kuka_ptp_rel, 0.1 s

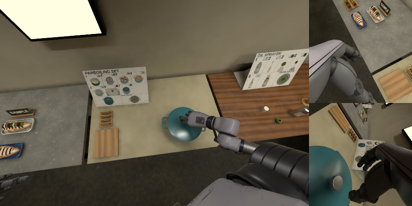R joints -58 43 136 10 -21 -19, 266 -315 231, 43 -18 -88, 61 78 14, 58, tips 15 10 124, 24 83 125, 5 84 125, -11 40 66, -27 38 59. L joints -11 99 134 73 -66 118, 426 385 446, 3 -51 -86, -47 -77 44, 96, tips 15 12 123, 26 -105 124, 5 -106 125, -16 -106 122, -40 -102 103. Torso joints 693. Base. Head -35 66. Camera 209 -34 933, 33 -23 -91, -57 -82 0

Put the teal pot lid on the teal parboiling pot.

END
